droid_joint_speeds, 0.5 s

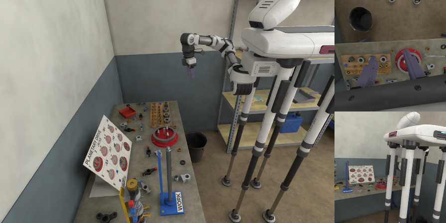R joints 87 112 -60 121 128 -109 27, 532 -113 423, -13 -5 -99, -31 95 -1, 50. Torso joints 659. Base. Camera 590 980 845, 8 -84 -54, -100 -7 -3

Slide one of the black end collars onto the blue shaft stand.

[-0.60, 0.00, -0.42, 0.19, -0.14, 0.15, -0.07, 0.55, -0.001, 0.000, 0.000, 0.000]
